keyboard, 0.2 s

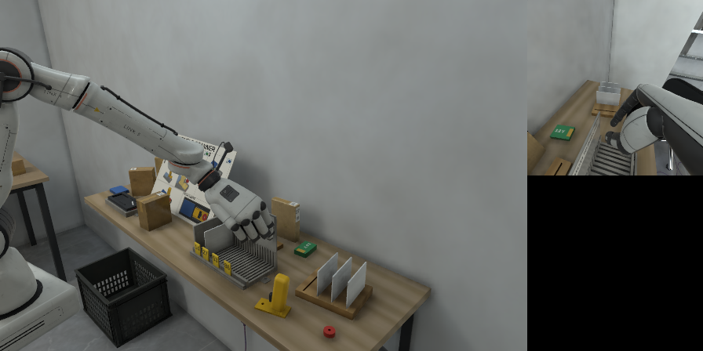R -13 505 917, 36 89 29, 65 -2 -76, 3, tips 21 48 176, 22 84 179, 9 62 106, -14 57 94, -30 56 84. Base. Camera 643, -1 35 94, 100 3 0

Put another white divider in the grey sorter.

> d41 r2 s26 q2
